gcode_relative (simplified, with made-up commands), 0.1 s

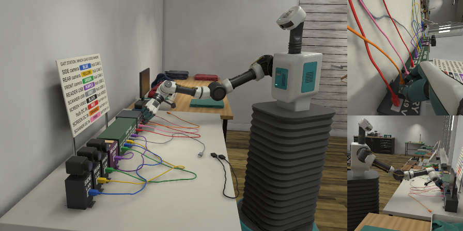R 752 -316 853, 61 -21 -76, 33 95 1, 0, tips 19 45 122, 15 64 127, 7 45 63, -10 43 56, -22 42 50. Base. Camera 1192 1078 1325, -39 -88 -28, -92 40 2

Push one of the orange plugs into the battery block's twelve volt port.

G91 G1 X-0.4 Y0.4 Z0.1
